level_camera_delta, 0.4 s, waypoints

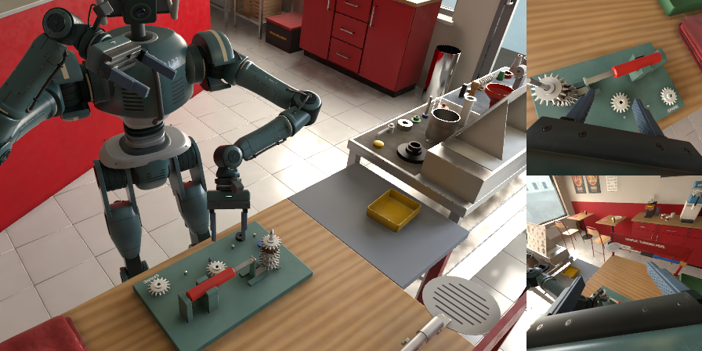R -189 390 803, 88 37 -29, -25 -14 -96, 110. L -47 834 827, 5 81 -58, -99 -1 -10, 67. Base. Camera 977, 3 61 80, 100 -5 0

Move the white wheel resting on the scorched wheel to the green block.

R500500500 L585446514501502500500 B500500500
